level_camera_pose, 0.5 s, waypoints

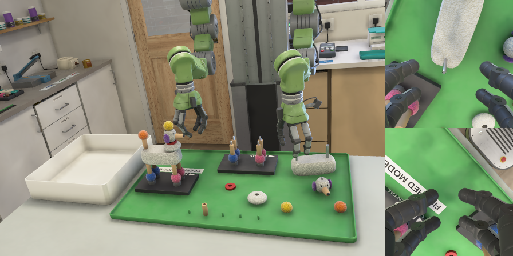R -77 516 1171, 0 100 0, 89 0 46, 22, tips 19 -19 146, 18 19 147, -18 19 146, -18 -19 146. L 237 541 1007, 0 100 1, 21 1 -98, 68, tips 18 42 147, 18 -42 147, -18 -42 147, -18 42 147. Base. Camera 647, -6 40 92, 99 15 0
R481629543500600500589500546022t500500500i500500500m500500500r500500500 L559635502500600501521501402068t500500500i500500500m500500500r500500500 B500500500

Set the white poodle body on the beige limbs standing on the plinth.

L573641502501600501494501400069
